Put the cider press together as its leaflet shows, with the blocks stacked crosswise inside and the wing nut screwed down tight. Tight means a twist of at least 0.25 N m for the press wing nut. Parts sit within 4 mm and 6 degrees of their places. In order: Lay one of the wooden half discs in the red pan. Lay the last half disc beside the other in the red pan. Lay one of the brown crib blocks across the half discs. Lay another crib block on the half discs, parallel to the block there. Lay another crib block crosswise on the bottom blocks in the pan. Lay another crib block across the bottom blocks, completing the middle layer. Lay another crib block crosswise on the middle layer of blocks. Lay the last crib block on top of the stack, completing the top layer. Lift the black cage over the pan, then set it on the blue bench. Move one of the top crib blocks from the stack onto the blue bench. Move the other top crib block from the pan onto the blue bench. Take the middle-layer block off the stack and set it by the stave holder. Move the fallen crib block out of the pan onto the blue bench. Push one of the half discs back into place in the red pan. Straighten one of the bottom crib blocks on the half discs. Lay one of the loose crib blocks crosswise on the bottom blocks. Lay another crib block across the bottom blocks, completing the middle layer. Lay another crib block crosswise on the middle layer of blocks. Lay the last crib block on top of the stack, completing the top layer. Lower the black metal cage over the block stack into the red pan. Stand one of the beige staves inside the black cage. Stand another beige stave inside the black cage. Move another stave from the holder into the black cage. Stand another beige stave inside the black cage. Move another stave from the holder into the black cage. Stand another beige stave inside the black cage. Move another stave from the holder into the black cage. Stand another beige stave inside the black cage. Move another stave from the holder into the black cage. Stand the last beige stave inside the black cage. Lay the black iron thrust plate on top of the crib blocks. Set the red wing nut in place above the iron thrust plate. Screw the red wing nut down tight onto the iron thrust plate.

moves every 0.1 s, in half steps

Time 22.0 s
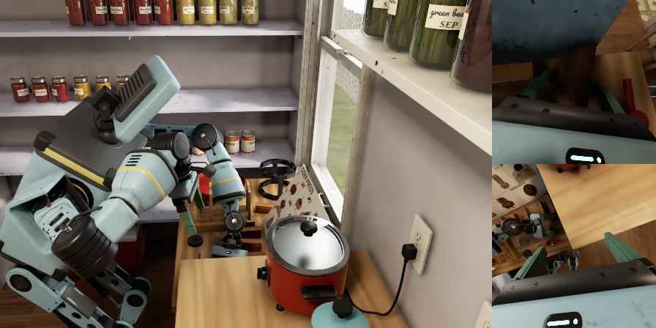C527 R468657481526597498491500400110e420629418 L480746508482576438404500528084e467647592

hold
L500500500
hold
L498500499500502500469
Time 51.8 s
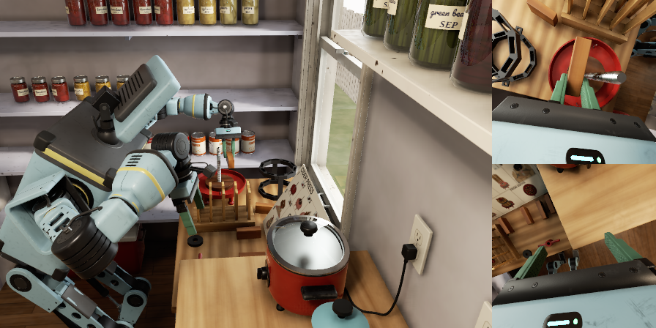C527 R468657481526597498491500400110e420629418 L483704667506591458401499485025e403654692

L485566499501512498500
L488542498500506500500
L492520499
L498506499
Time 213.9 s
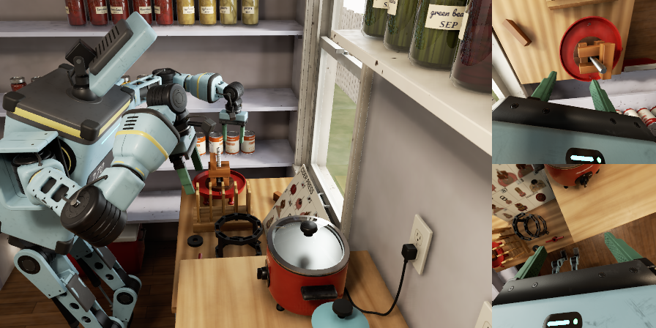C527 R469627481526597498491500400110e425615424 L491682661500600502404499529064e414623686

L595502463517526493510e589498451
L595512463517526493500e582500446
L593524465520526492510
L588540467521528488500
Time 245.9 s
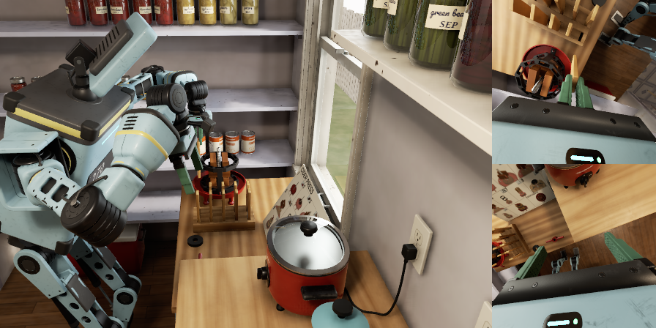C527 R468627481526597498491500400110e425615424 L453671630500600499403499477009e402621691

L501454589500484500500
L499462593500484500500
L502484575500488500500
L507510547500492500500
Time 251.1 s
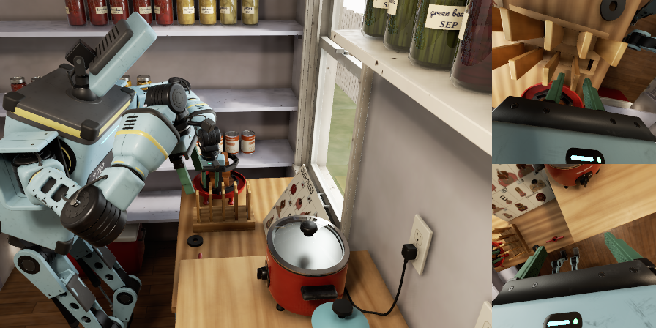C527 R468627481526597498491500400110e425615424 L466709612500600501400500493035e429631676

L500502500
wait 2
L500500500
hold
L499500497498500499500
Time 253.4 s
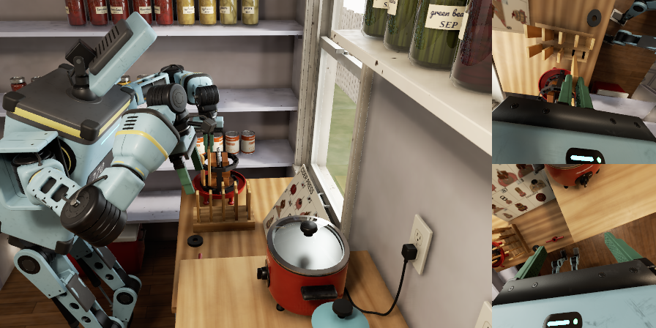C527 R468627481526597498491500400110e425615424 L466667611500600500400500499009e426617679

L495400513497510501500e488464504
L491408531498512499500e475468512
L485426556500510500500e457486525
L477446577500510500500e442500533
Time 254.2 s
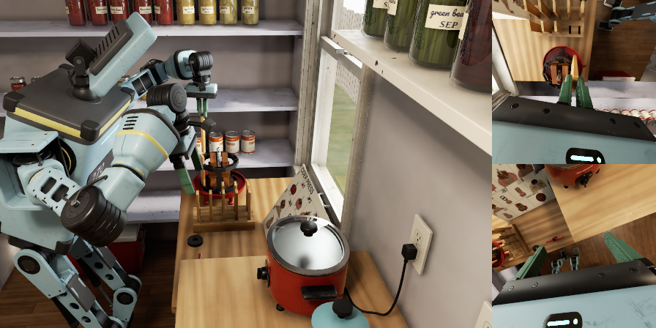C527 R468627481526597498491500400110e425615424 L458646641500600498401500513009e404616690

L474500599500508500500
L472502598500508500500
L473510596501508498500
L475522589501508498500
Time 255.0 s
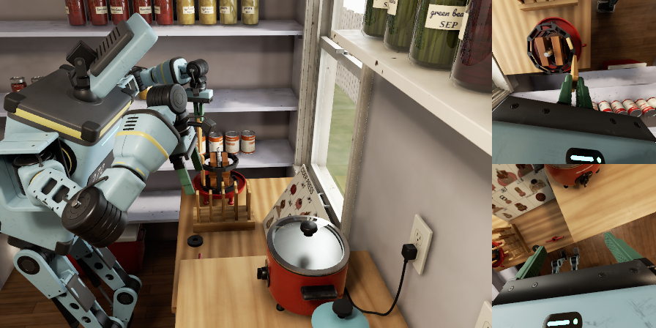C527 R468627481526597498491500400110e425615424 L453661668500600498403500524009e381625694

L518532496
L510518497
L504506499
L503502499
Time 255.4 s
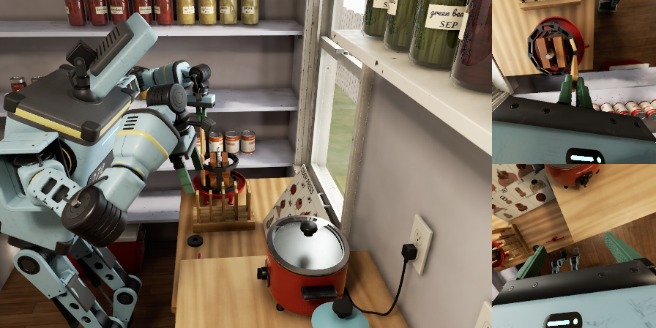C527 R468627481526597498491500400110e425615424 L455665667500600498403500524009e383625694

hold
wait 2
L497506497502502501500
L496514494504504501500
L498520495
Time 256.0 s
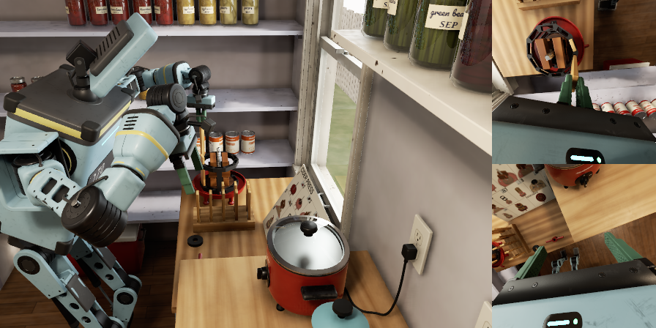C527 R468627481526597498491500400110e425615424 L454667667499600499403499525009e383625694

L501520498
hold
L500504500
hold
hold
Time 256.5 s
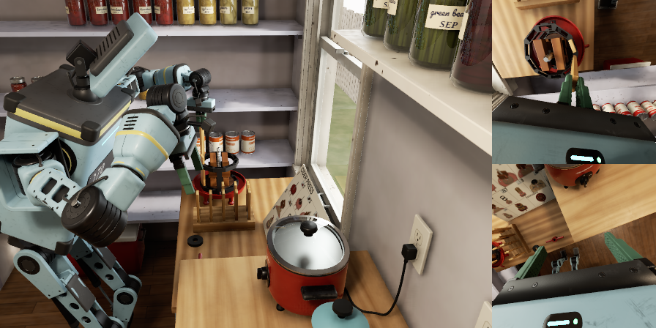C527 R468627481526597498491500400110e425615424 L454669666499600500403499525009e383625694

L500530500
L498562499
L498576499503498499500
L498574499
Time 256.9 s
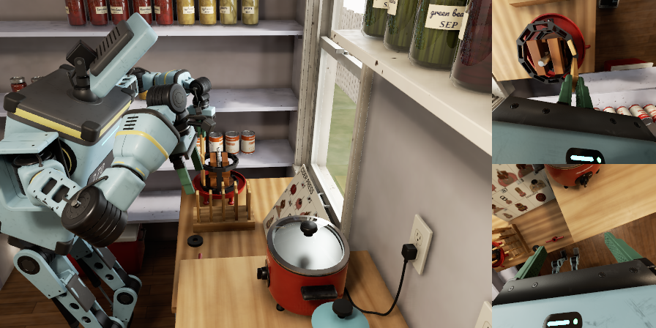C527 R468627481526597498491500400110e425615424 L454680666499600500403499525009e382625694

L501574498
L501570498
L500552500
L498532499
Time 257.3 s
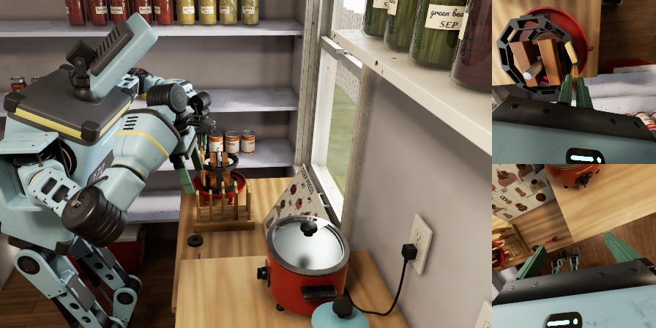C527 R469627481526597498491500400110e425615424 L454694666499600500403499525009e383625694

L500524500
L500524500
L500516500
L499506502
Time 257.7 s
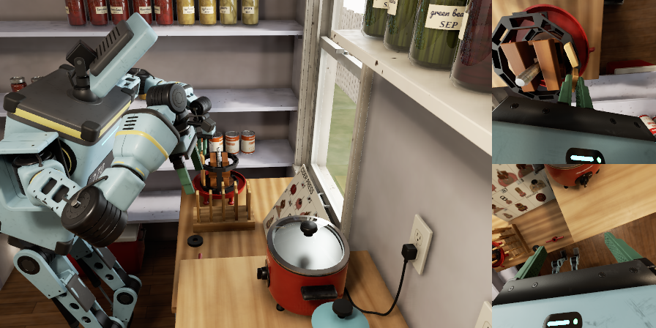C527 R468627481526597498491500400110e425615424 L454699665500600500403500525009e384625694

hold
hold
L500500500
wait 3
L500500500500500500516
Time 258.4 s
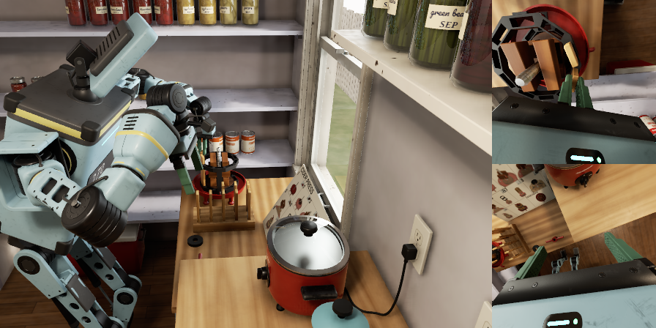C527 R468627481526597498491500400110e425615424 L454699665500600500403500525009e384625694

hold
hold
hold
L501490496
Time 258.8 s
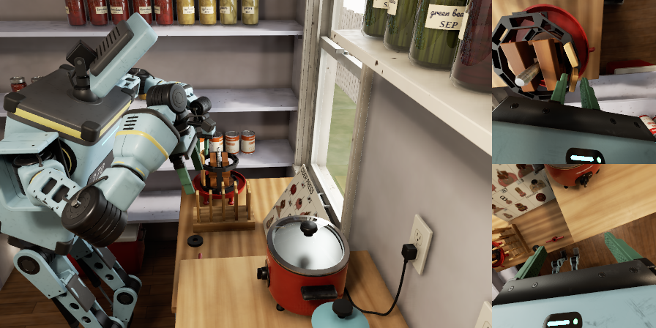C527 R468627481526597498491500400110e425615424 L454699665500600500403500525025e384625694

L506464489500498500500
L515450469499496502500
L529464436499490502500
L542484411500484500500
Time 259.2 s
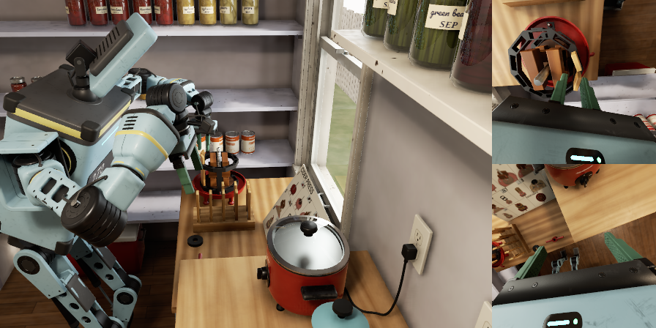C527 R468627481526597498491500400110e425615424 L456691661499600500403499523025e389625693

L547494402500484500500
L547500402500484500504
L547508402500482500500
L546518404500482500506e598500462
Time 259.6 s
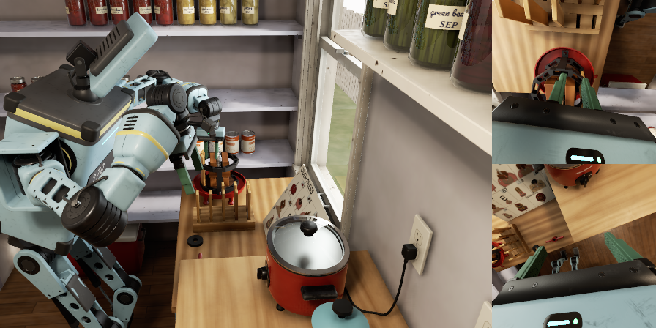C527 R468627481526597498491500400110e425615424 L467691637500600500400500509029e409626688

L546524406500484500500
L544532410500484500500
L540542415500484500500
L532550433500488500504
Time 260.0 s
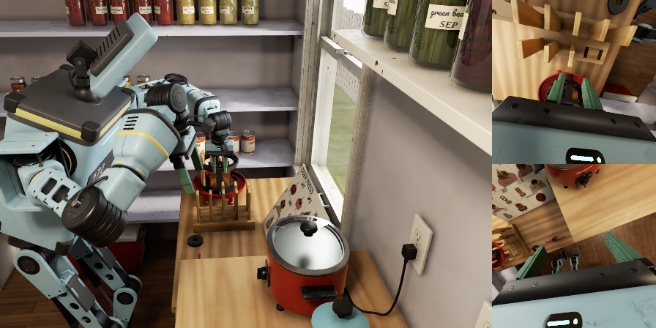C527 R468627481526597498491500400110e425615424 L476698617500600500400500496031e429628677

L517558464
L506554489499498497500
L500534500
L500516500
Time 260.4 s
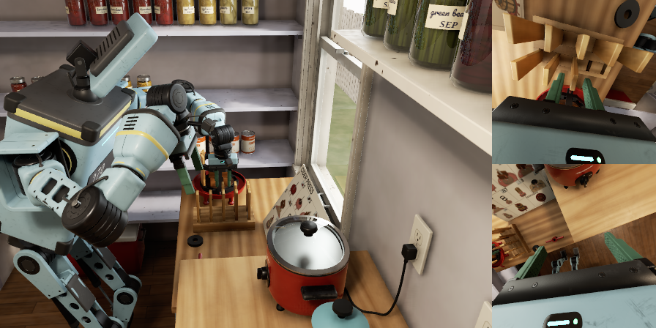C527 R468627481526597498491500400110e425615424 L478708612500600499400500493035e433633673

L500506500500500500500
L500502500
hold
hold
L502502501
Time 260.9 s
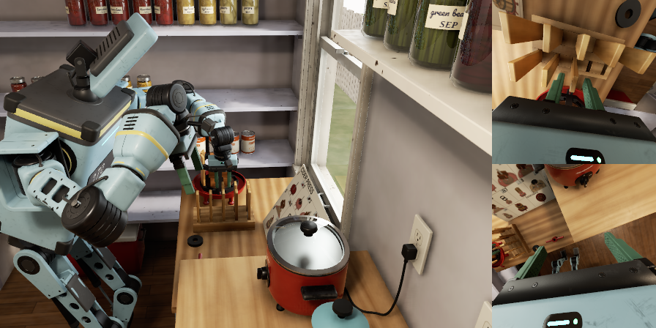C527 R468627481526597498491500400110e425615424 L478709612500600499400500493035e433633673

L502504501502500501464
hold
hold
hold
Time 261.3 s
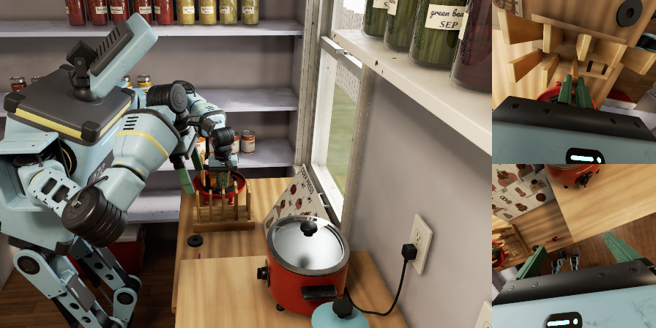C527 R468627481526597498491500400110e425615424 L478710612500600500400500493009e434633672

hold
hold
L500494500
L500466500
L501436498e495470507
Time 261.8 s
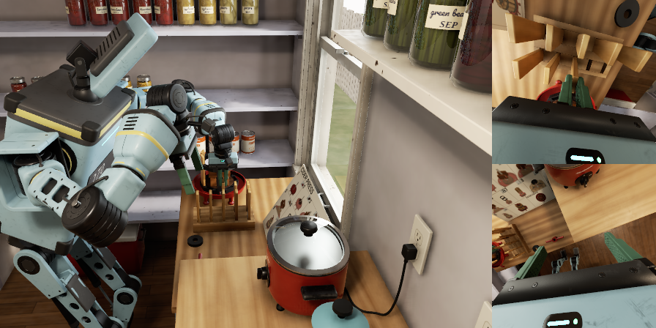C527 R469627481526597498491500400110e425615424 L478705612500600500400500493009e434632673

L499422497e495464507
L498420499
L498414499499506502500
L500404500497514501500
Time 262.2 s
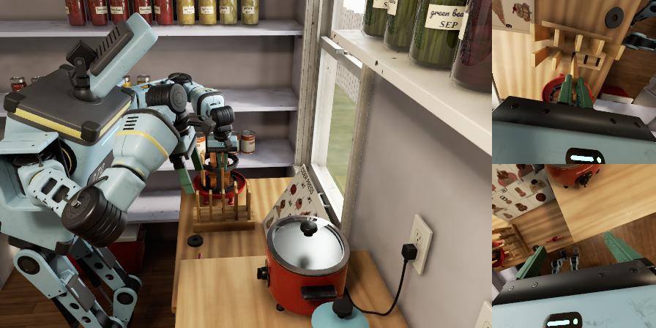C527 R469627481526597498491500400110e425615424 L478687612500600500400500496009e432625674

L500396500498520499500
L500390500500522500500e498458499
L497390501500524500500e499458497
L497392509498526499500e494460500
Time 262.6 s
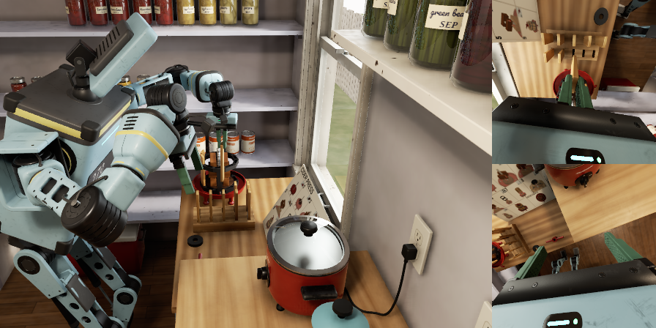C527 R468627481526597498491500400110e425615424 L478663613500600500401500513009e431617675

L489402530498528499500
L481414555498530499500
L472442579500530500500
L469468595500530500500
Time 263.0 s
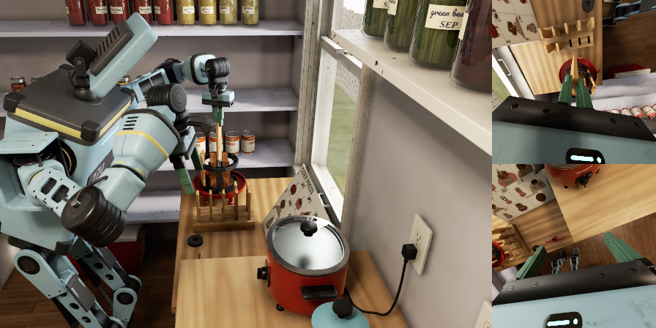C527 R468627481526597498491500400110e425615424 L474647626500600499406501534009e424613680

L468486603500528500500
L468496605500524500500
L466502605501524498500
L466502605501524498500
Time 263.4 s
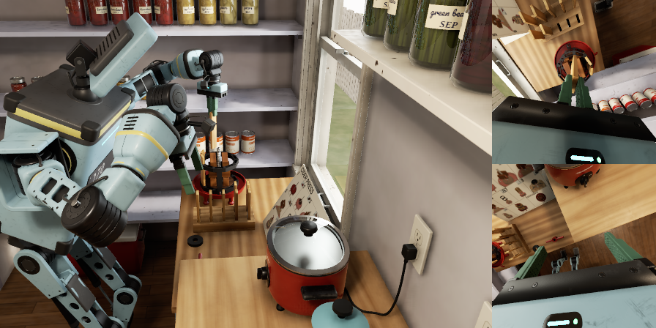C527 R469627481526597498491500400110e425615424 L467646649501600499414501552009e407617689

L466500605500524500500
L468502605500524500500
L468506605501524498500
L468514599501524498500
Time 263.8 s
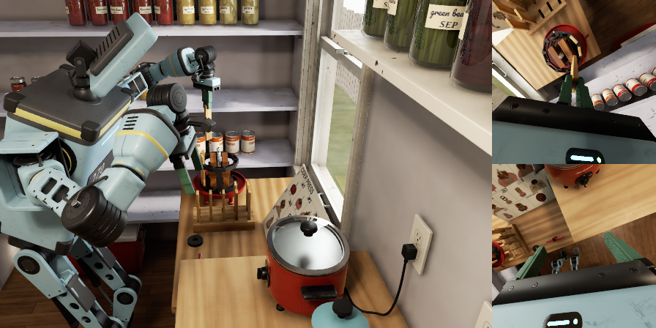C527 R469627481526597498491500400110e425615424 L460647672500600498425501566009e392621693

L478546571500526500500
L489578537500526500500
L504582506500518500500e482512504
L513562488501508498500e499508502
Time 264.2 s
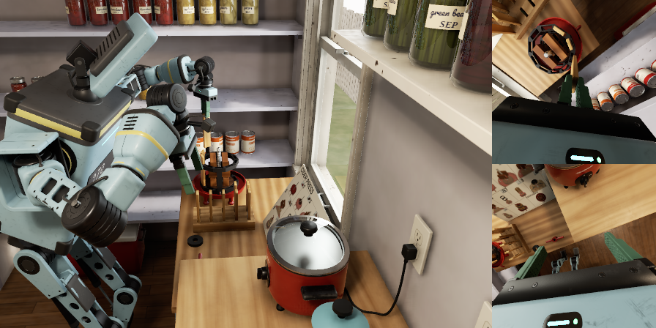C527 R468627481526597498491500400110e425615424 L459662678499600498436501577009e384624694

L514536484e506504502
L508516490e506500502
L503508497e504500499
Le502500501
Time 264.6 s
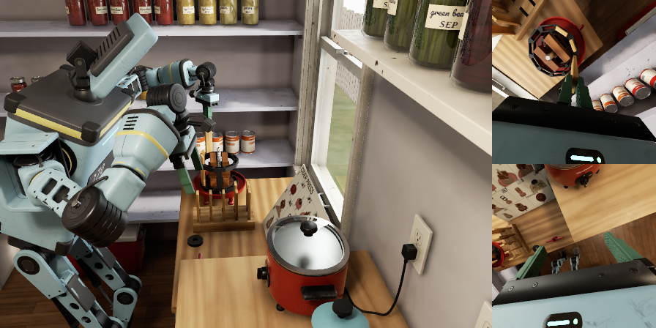C527 R468627481526597498491500400110e425615424 L460665676500600498436501577009e385624694

hold
L501500498
hold
hold
hold
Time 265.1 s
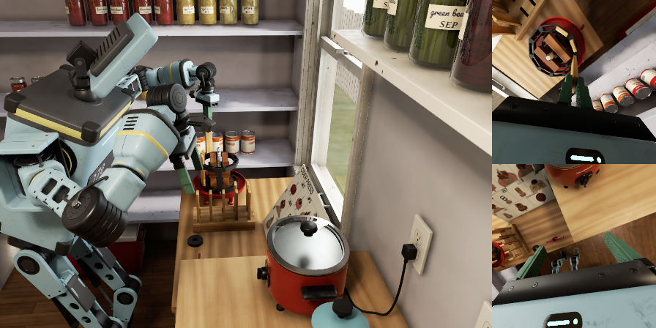C527 R468627481526597498491500400110e425615424 L460666676500600498436502577009e385624694

L497506497504500501500
L496514494508500503500
L498520495
L501520498502500501500
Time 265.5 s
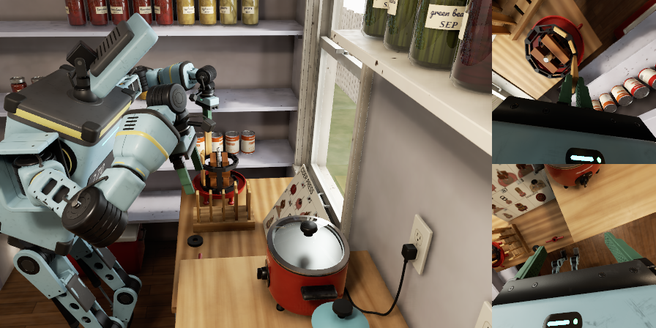C527 R468627481526597498491500400110e425615424 L460669675499600502436498577009e386624694

L500512500
hold
hold
L500530500
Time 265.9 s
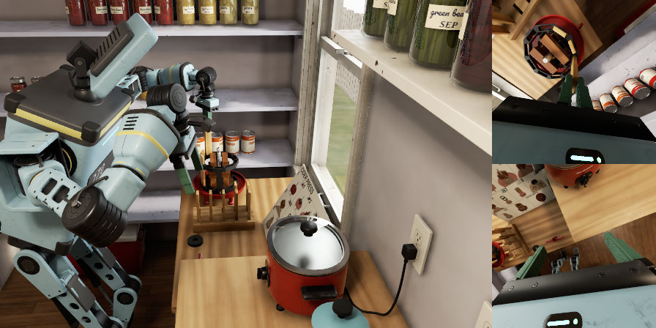C527 R468627481526597498491500400110e425615424 L460670675499600502436498577009e385624694

L498562499
L498576499500498500500
L498574499
L499574497
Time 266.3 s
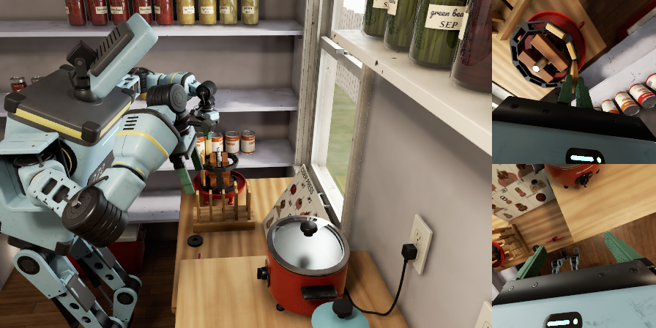C527 R468627481526597498491500400110e425615424 L459686675499600502436498577009e385625694

L499570497502500501500
L498552499
L500532500500500500500
L500524500
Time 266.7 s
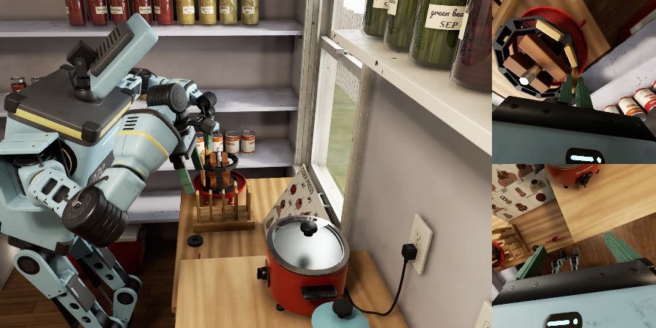C527 R468627481526597498491500400110e425615424 L459697675499600502436498577009e386625694

L499526502
L499518502
L500506500
hold
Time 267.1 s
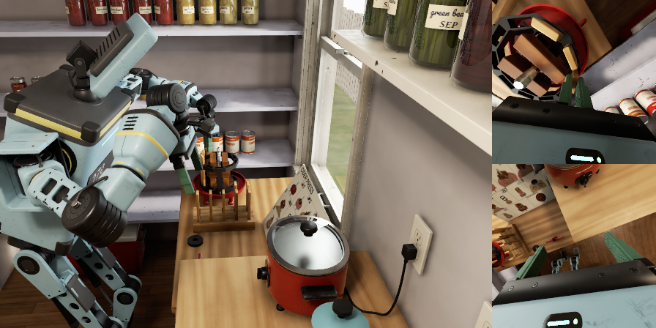C527 R468627481526597498491500400110e425615424 L459699675499600502436498577009e387625694

hold
L500506500500500500516
L499502497
L499476491500498500500
